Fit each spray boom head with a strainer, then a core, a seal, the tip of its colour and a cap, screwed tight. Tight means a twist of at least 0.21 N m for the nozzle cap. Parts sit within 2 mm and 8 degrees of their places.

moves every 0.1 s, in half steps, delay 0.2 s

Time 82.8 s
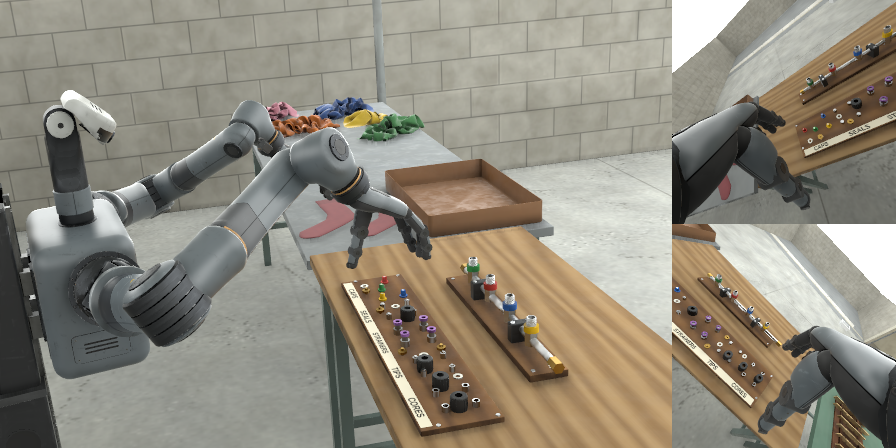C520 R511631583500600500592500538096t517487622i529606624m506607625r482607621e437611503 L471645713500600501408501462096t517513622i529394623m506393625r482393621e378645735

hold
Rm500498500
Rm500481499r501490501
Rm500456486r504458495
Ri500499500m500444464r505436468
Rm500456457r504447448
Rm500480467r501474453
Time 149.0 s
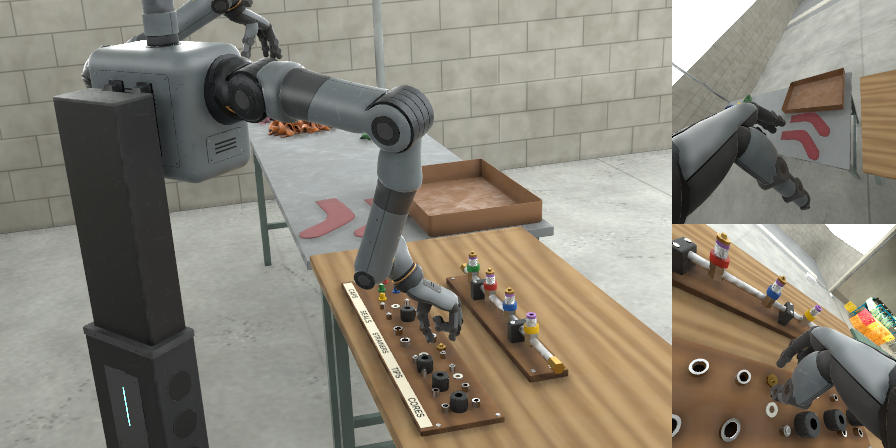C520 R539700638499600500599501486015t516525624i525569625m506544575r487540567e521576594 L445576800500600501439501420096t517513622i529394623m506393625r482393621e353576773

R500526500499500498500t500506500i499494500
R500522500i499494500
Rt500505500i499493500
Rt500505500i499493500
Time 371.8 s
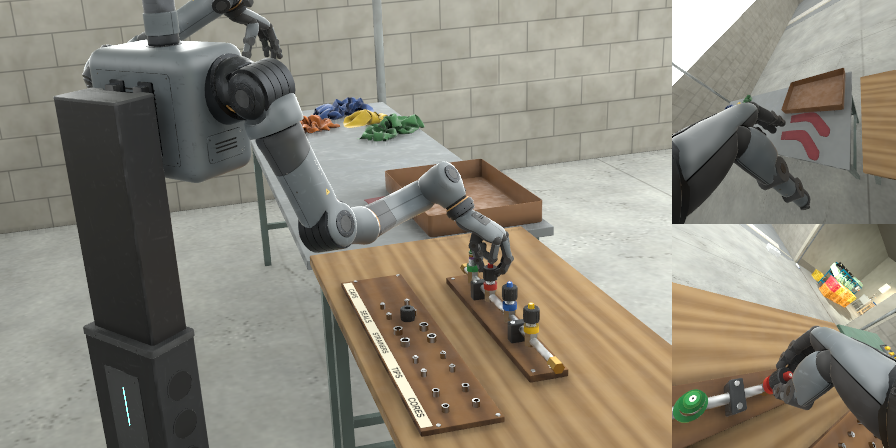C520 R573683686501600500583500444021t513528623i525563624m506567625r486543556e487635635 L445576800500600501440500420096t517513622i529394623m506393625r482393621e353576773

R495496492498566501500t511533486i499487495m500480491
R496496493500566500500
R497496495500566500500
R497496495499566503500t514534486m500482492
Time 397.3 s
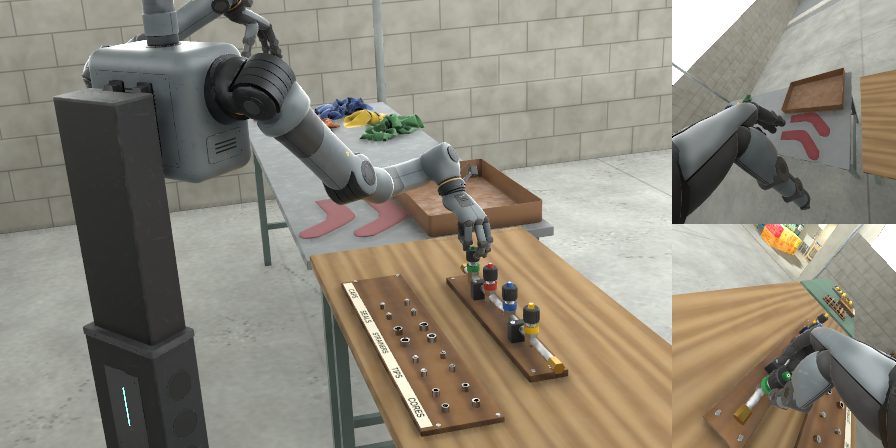C520 R567682712500600500553500416039t516519624i526574624m506574624r487540567e498624663 L445576800500600500439500420096t517513622i529394623m506393625r482393621e353577773

R497502502501388502500e514506379 L500500500
R498502504500388500500
R498500501500388500500
R499498498501390502500e542452408
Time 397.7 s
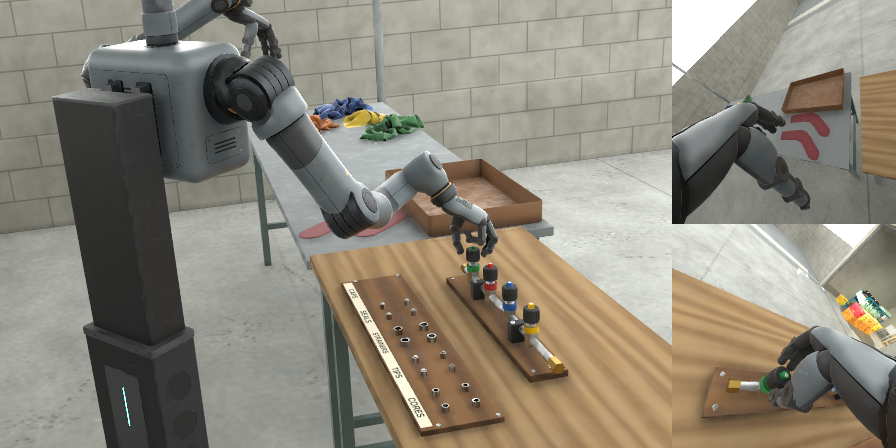C520 R566682712500600500599500484039t516519624i526574624m506574624r487540567e499629636 L445575800500600501439501420096t517513622i529394623m506393625r482393621e353577773

R499498498501390502500
R501498497501398502500
R502500499502404503500
R504498499502412503500
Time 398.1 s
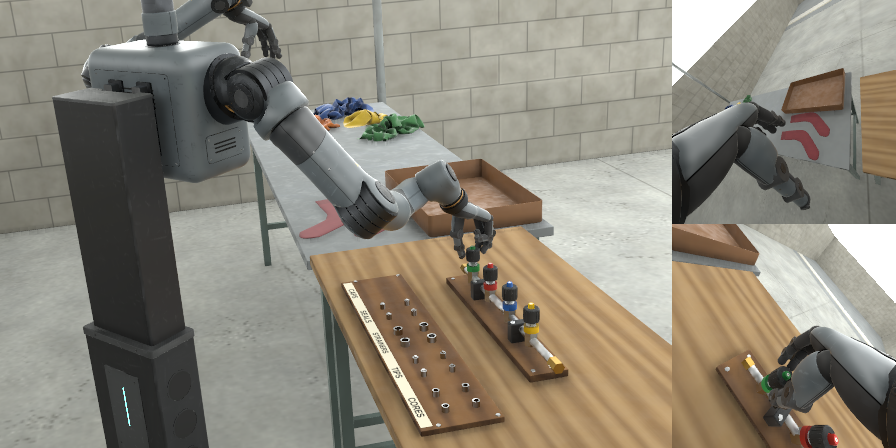C520 R565682712501600499577500563039t516519624i526574624m506574624r487540567e507620616 L445575800500600501439501420096t517513622i529394623m506393625r482393621e353576773

R508496497501424502500
R506496498501430502500
R505496497499428503500t501505500i500496500m500495500
R503496498499422503500
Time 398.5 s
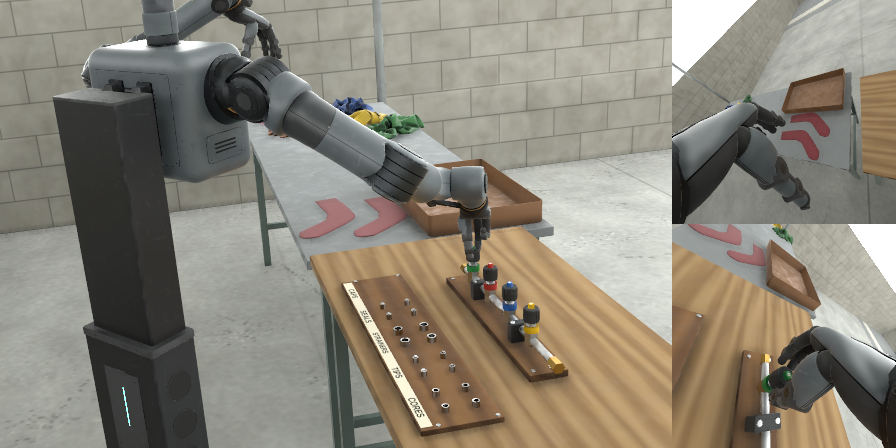C520 R565683711501600499521501598039t516519624i526574624m506574624r487540567e521603614 L445575800500600501439501420096t517513622i529394623m506393625r482393621e353576773

R502494503502418503500t500505500
R502496503501410502500t500504500i500496500m500495500
R501498502499404503500t500504500i500496500m500501500
R499496503499434503500t500504500
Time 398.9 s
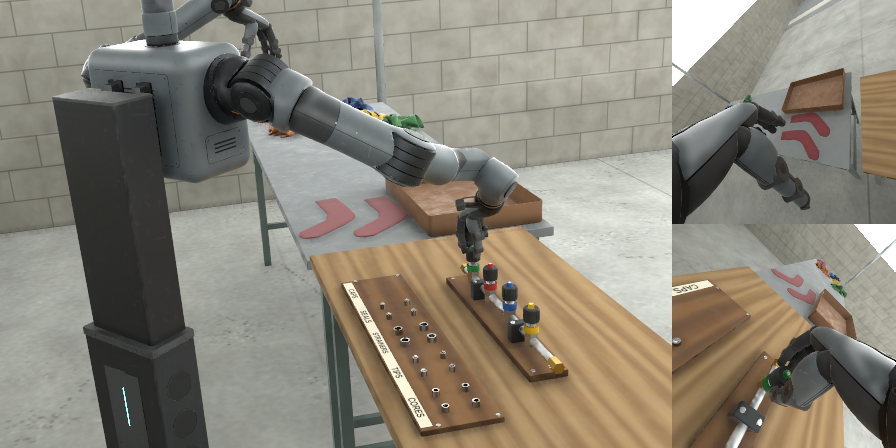C520 R566683711501600500464500593031t517523624i526571624m506570624r487540567e525601627 L445575800500600501439501420096t517513622i529394623m506393625r482393621e353576773

Rt500504500i500496500
Rt499500500i500496500
R499496498500508500500
R500498500500542500500t500508498i500499499m500497499r500500499
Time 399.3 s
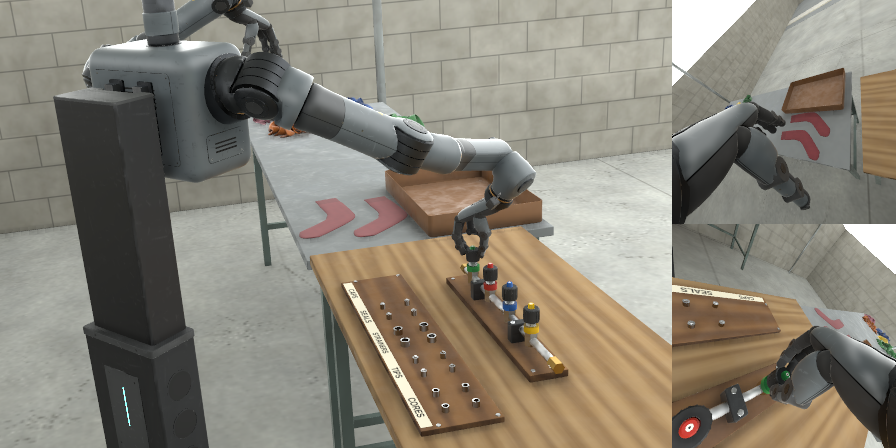C520 R566683711500600501425500566027t517525624i525567624m506571624r487540567e525601644 L445576801500600501439500420096t517513622i529394623m506393625r482393621e353576773

R503500501497582499500t502517496i500496499m500493498r500500497
R500498500500592500500t503524493i499492498m500490497
R498498501502586499500t503521494r500500497
R499498503502580499500i499488497m500492498r500500497
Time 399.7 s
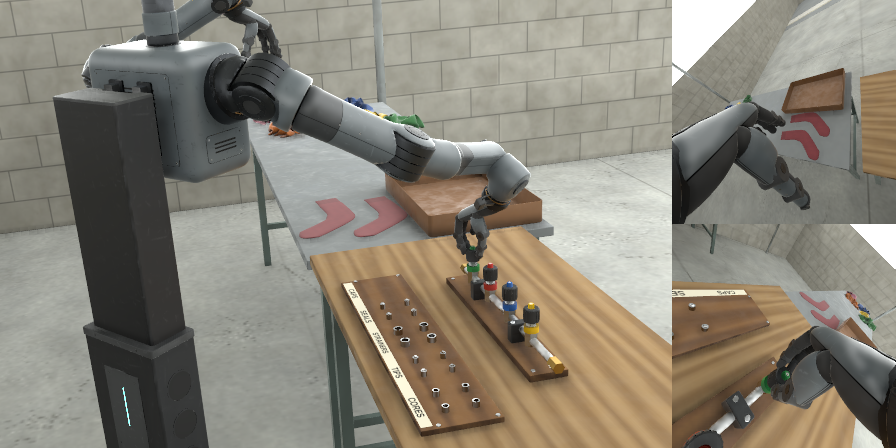C520 R566683711500600499450501586024t516527623i525566624m506569624r487540566e525602632 L445576800500600501439501420096t517513622i529394623m506393625r482393621e353576773

R499500503502576499500r500500497e481508445
R498500504502576499500r500500497e459546460
R498498504502578499500r500500497
R499500503502586499500e436578494
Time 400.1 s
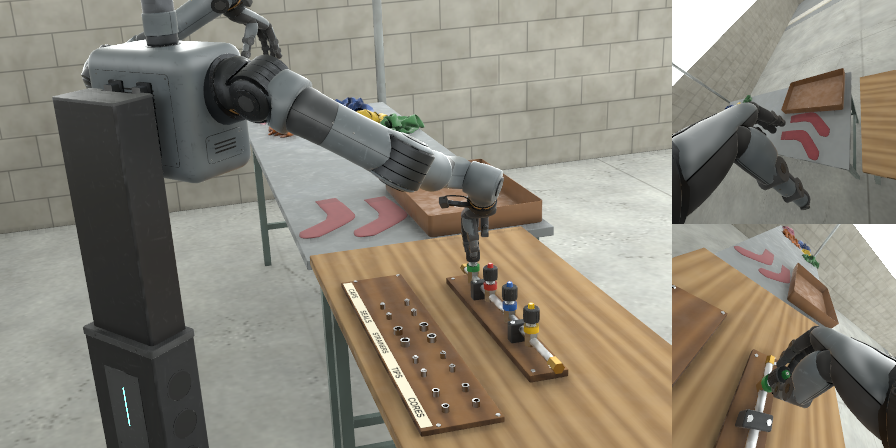C520 R566683711500600499509501600022t516528623i525566625m506567624r487540562e522602616 L445575800500600501439501420096t517513622i529394623m506393625r482393621e353576773

R501500504502594499500t505520494m500492497r500501497
R501500502499602498500
R501500502499608498500
R503500501499610498500r500501499
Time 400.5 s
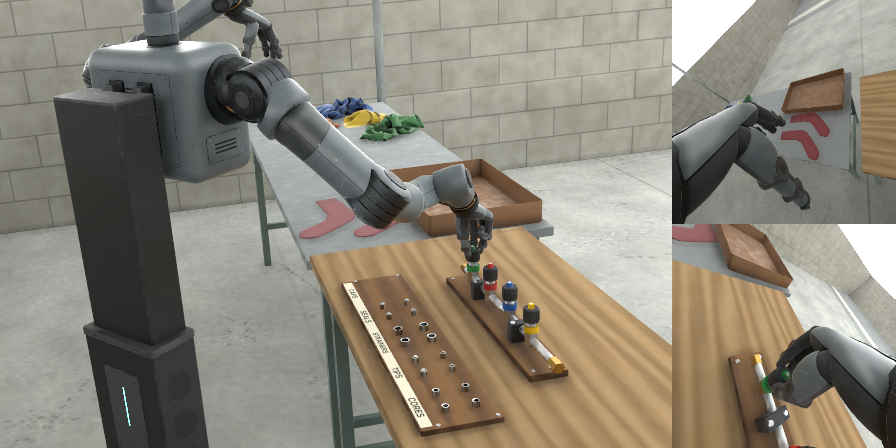C520 R566682712499600501567500574022t516528623i525566625m506567624r487540559e509618614 L445575800500600501439501420096t517513622i529394623m506393625r482393621e353576773

R503500501499610498500e468534600
R503500501497612499500
R502500499497612499500
R503500498497612499500 L503500501
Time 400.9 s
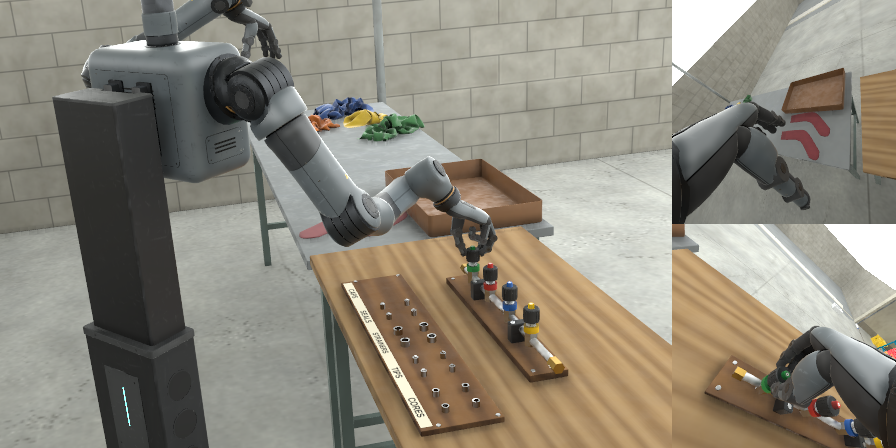C520 R566683712500600501600500502022t517528624i525566625m506567624r487542557e497630631 L445575800500600501439501420096t517513622i529394623m506393625r482393621e353576773

R503498498498612501500
R502500496498608501500e523442619
R502498496497604502500t503518495i499491497m500495498r500501500
R499498496497570502500t502508498i500496499m500498499
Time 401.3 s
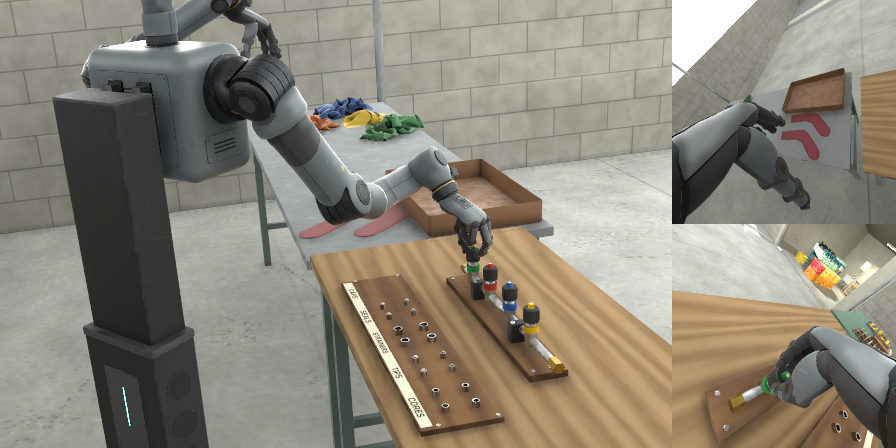C520 R567683712501600502568501426022t517527624i525565625m506566624r487542557e495627658 L445575800500600501440501420096t517513622i529394623m506393625r482393621e353576773

R498498497497528502500t501500500i500501500m500501500r500499500
Rt501499500i500501500m500501500r500499500
R498498497t501499500i500502500m500502500 L499498496
Rt501499500i500503500m500502500
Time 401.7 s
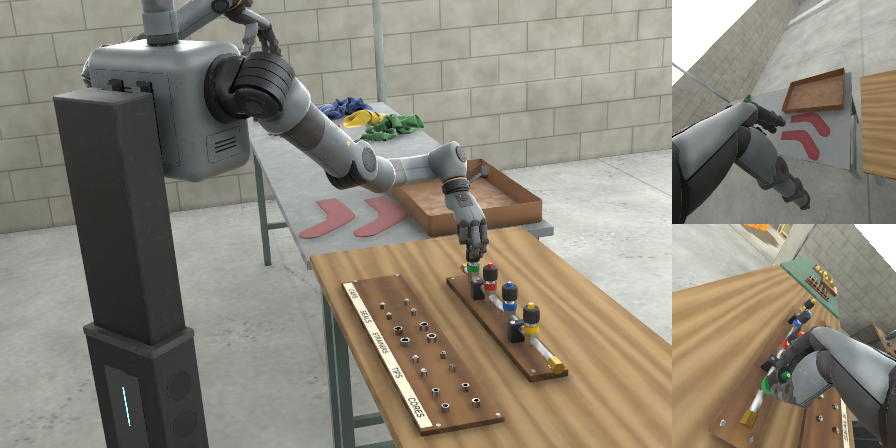C520 R567683712501600500523500403024t516526624i525566625m506567624r486543557e499616673 L445576800500600501440501420096t517513622i529394623m506393625r482393621e353576773

R498500501t501497500i501505500m500505500 L499500498
Rt501494499i501507500m500506500r500499505 L498500501
Rm500504500
Rt500497500r500499505
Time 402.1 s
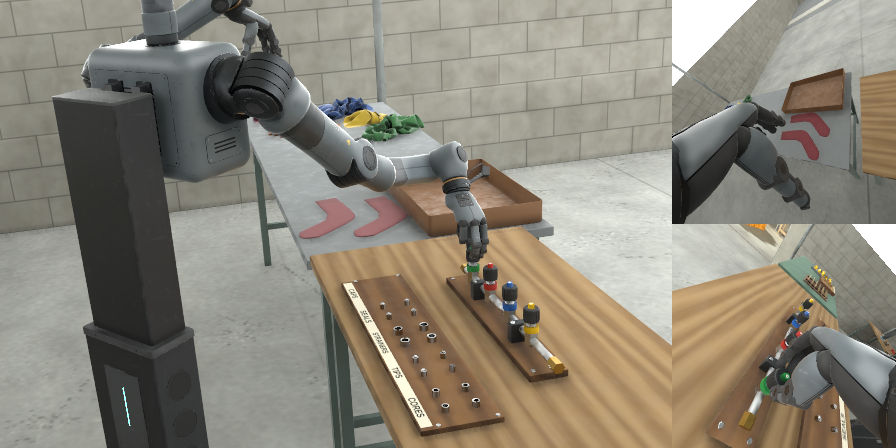C520 R567682711500600500522500402030t517523624i526569625m506570624r487542557e500615674 L445575800500600501439501420096t517513622i529394623m506393625r482393621e353576773

Rr500500506
Rt500501500
Rm500501501r500500504
hold
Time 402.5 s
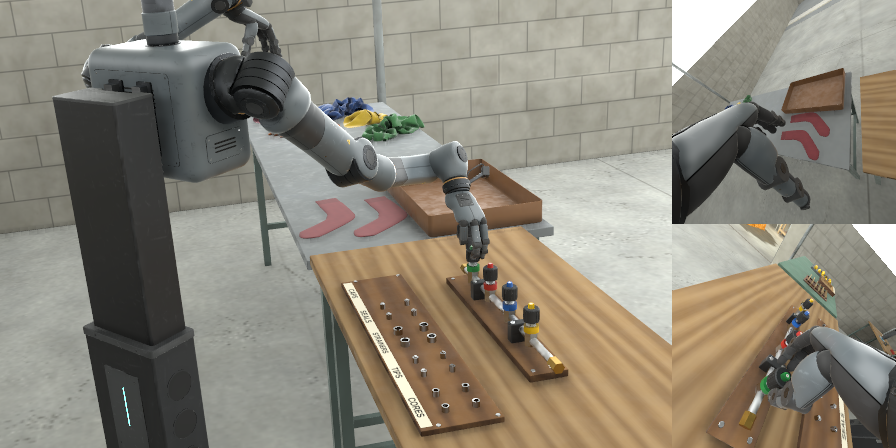C520 R567682711500600500522500402039t517518624i526574625m506574624r487540563e500615674 L445575800500600501439501420096t517513622i529394623m506393625r482393621e353576773

hold
R500500500500454500500
R500500500500408500500e480576393
R496500498500392500500
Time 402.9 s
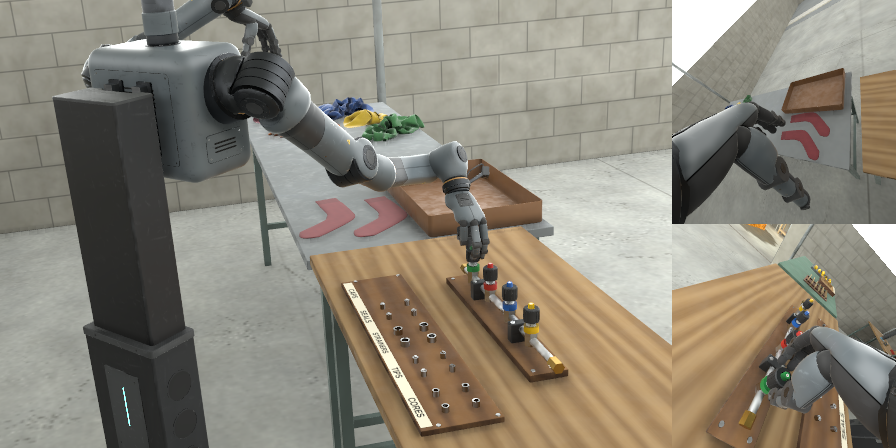C520 R567682712500600500527500404039t517519623i526574625m506575625r487540567e500615674 L445576800500600501439501420096t517513622i529394623m506393625r482393621e353576773

R494500499501390502500
R496502498501388502500
R497502499500388500500e512506375
R497500502500388500500
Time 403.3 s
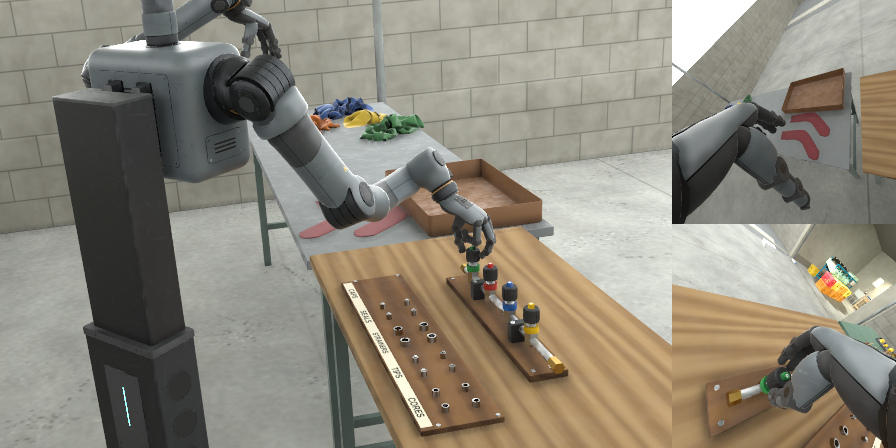C520 R567682712500600500588500453039t517519623i526574625m506575625r487540567e497629650 L445575800500600501439501420096t517513622i529394623m506393625r482393621e353576773

R497500502501388502500
R497500499501388502500e542456408
R499498498501390502500
R501498497501400502500
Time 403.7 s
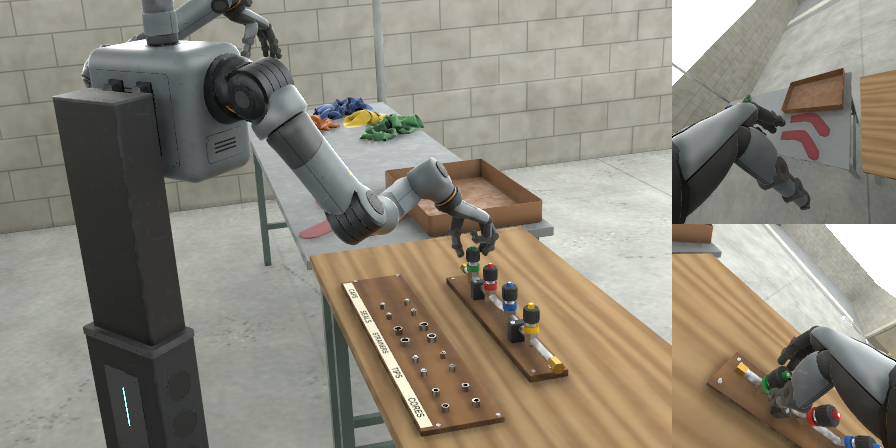C520 R566683712500600499593500536039t517519623i526574625m506575625r487540567e500627625 L445575800500600501439501420096t517513622i529394623m506393625r482393621e353576773

R502498499501410502500
R503498501502416503500
R504498499502422503500
R505496497501426502500
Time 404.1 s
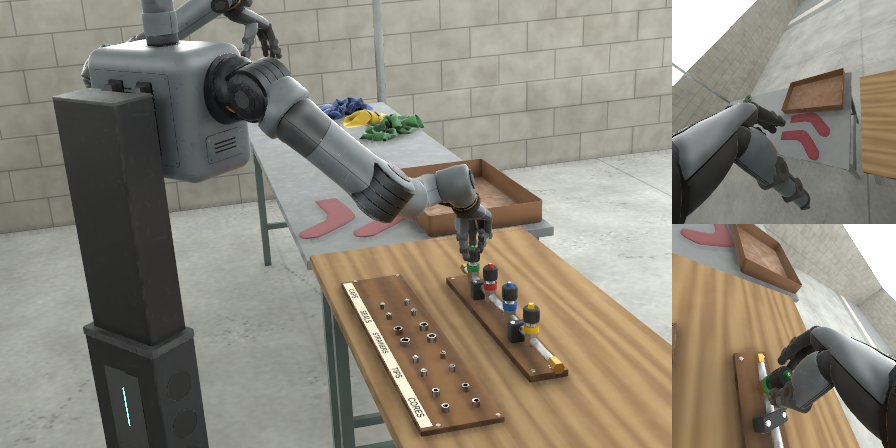C520 R565683712501600499544501590039t517519623i526574625m506575625r487540567e513613613 L445575800500600501439501420096t517513622i529394623m506393625r482393621e353576773

R503496498501426502500t499504500i500495500m500494500
R502496499501422502500
R501496502501418502500t500504500i500495500m500494499
R501496502499410503500t500504500i500495500m500494499
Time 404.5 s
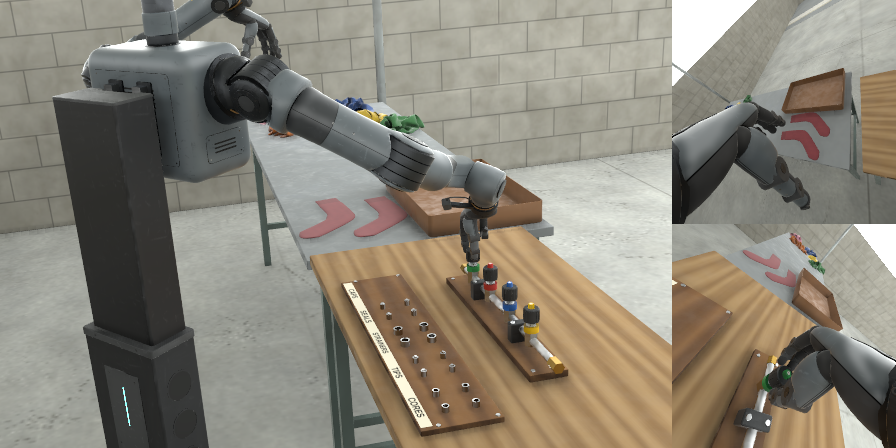C520 R566683711501600499489501599035t517521623i526572625m506572625r487540567e523602619 L445575800500600501439501420096t517513622i529394623m506393625r482393621e353576773

R501498502499404503500i500495500m500499500
R499498503501430502500t500503500i500499500
R497496502500470500500t500504500i500501500m500501500
R499496498498496501500t500505499i500497499m500497499 L499498496
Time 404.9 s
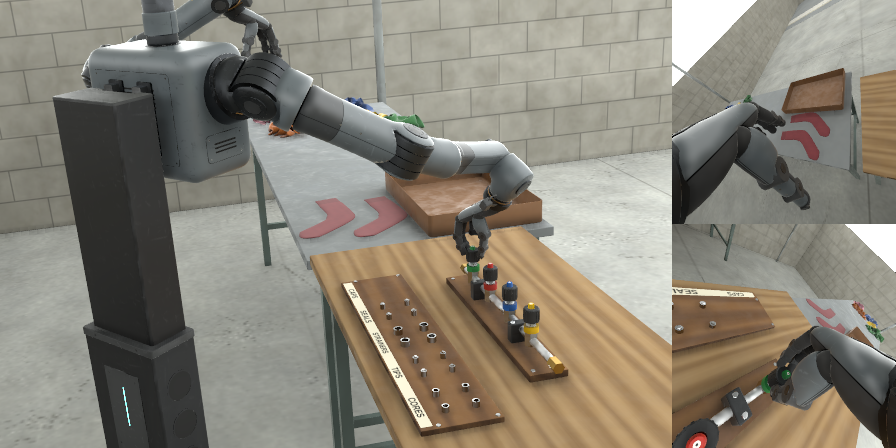C520 R566683711500600501429500571026t517524623i525567625m506568625r487540567e525602639 L445575800500600501439501420096t517513622i529394623m506393625r482393621e353576773

R499496496498508501500t501513497i499492498m500493498r500500497
R500500500499538498500t502520494i499489497m500490496
R501502502499578498500m500490496r500500497
R500498500502592499500t502520494i499490497m500490496r500500497
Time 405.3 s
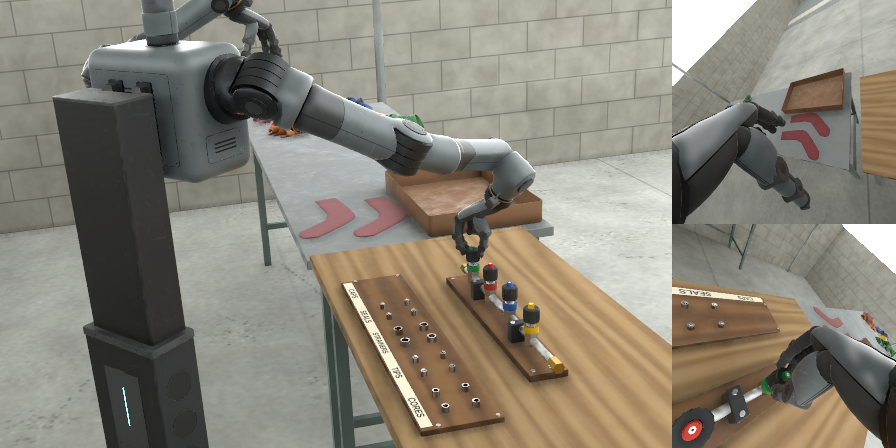C520 R566683711500600500429500570023t516526623i525565624m506567624r487540565e525601644 L445575800500600501439501420096t517513622i529394623m506393625r482393621e353576773

R500498500502586499500m500491497r500500497e495490408
R501500502502582499500m500490497r500500497 L500500500
R501500502502580499500r500500497e476512442
R499500503502578499500e453552457
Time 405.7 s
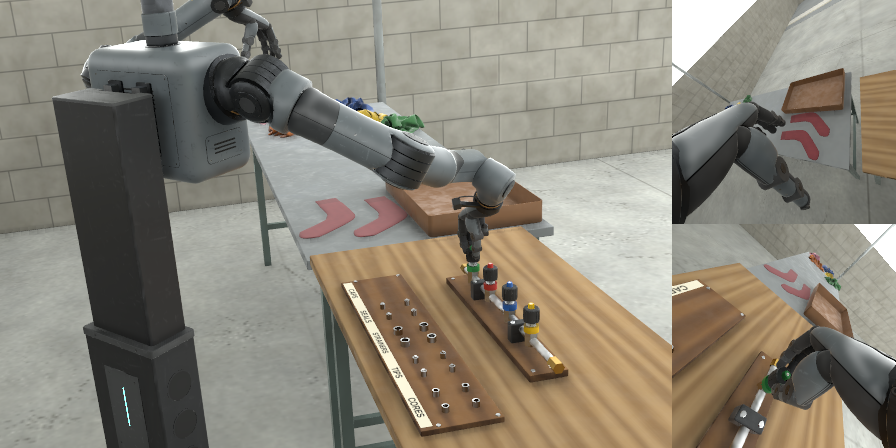C520 R566683711500600499486501599022t516527623i525565624m506566624r487540562e524602623 L445575800500600501439501420096t517513622i529394623m506393625r482393621e353577773

R499500503501580497500r500501497
R500500500501586497500e435578492 L502500499
R501500502501594497500 L500500500
R501500502501602497500t504519494r500501499 L498500501
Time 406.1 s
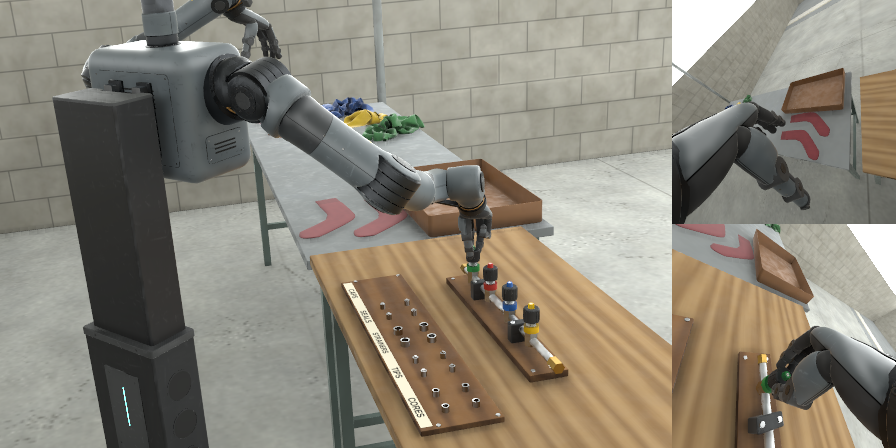C520 R566683712500600499545501589022t516527623i525565624m506566624r487541558e516610614 L445575800500600501439501420096t517513622i529394623m506393625r482393621e353577773

R500500500501606497500
R502500499499610498500e451548582
R502500499499612498500
R502500499499610498500
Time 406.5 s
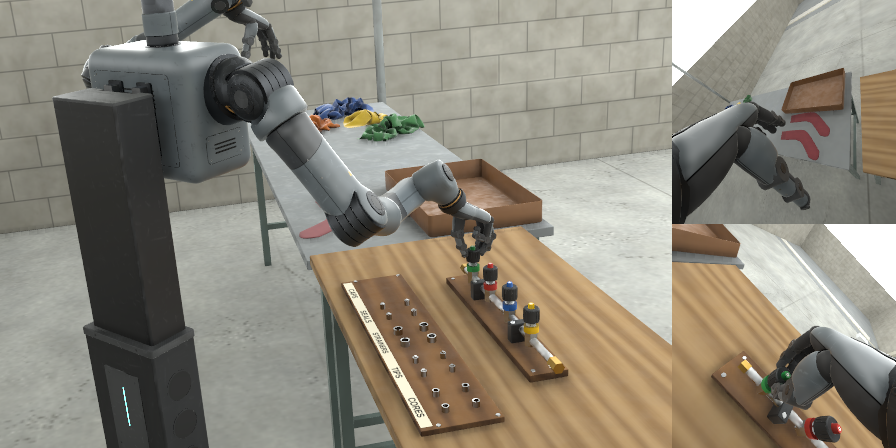C520 R566683712500600501595500532022t517527623i525565624m506566624r487542557e501627622 L445575800500600501439501420096t517513622i529394623m506393625r482393621e353577773

R501500497497610499500 L502500499
R501500497497610499500
R503500498497610499500e511460619
R501500497500608500500
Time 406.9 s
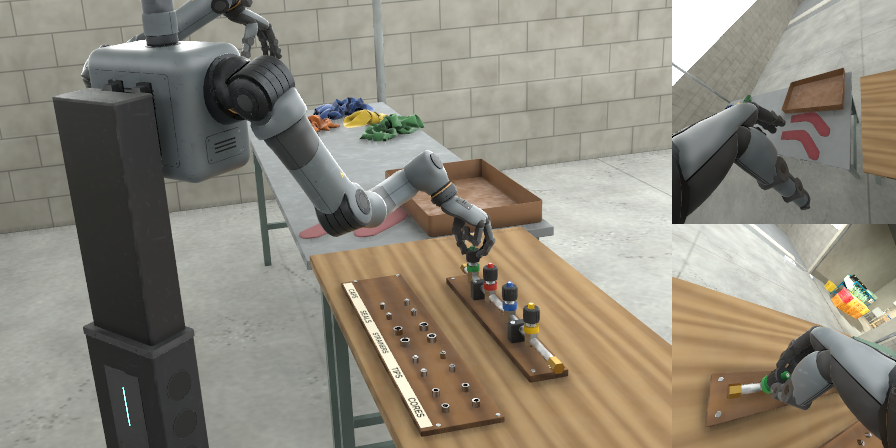C520 R567683712500600501587500450022t517527623i525565624m506565624r487542557e494631645 L445576800500600501440501420096t517513622i529394623m506393625r482393621e353576773

R501498497500602500500t501517495i499492498m500493497
R501498497498566501500t501507498i500497499m500497499
R499498498497526499500t501500500i500501500m500501500
R497498499t501499500i500501500m500501500 L496498498
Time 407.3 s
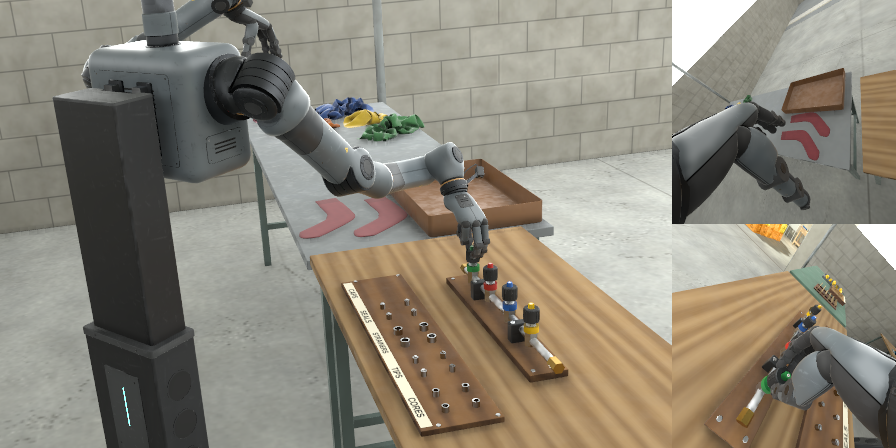C520 R567683712499600500527500404022t517527623i525565624m506566624r487542557e498619671 L445576800500600501439501420096t517513622i529394623m506393625r482393621e353577773

Rt501499500i500502500m500502500
Rt500498500i500502500m500502500
Rt500496500i500505500m500505500
Rt500494500i501507500m500506500r500499505
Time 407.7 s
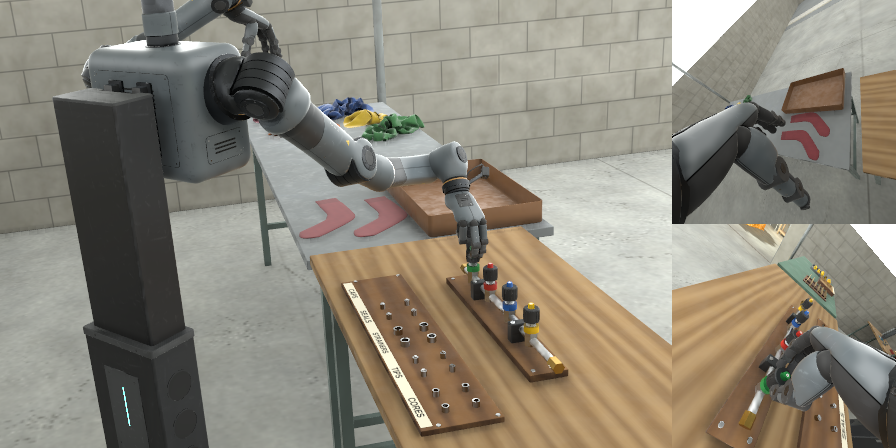C520 R567683711500600499522499402027t517524623i525567624m506568624r487542557e499615675 L445575800500600501439501420096t517513622i529394623m506393625r482393621e353577773

Rt500496500m500505500
Rm500503500r500499505
Rr500499505
Rr500499505
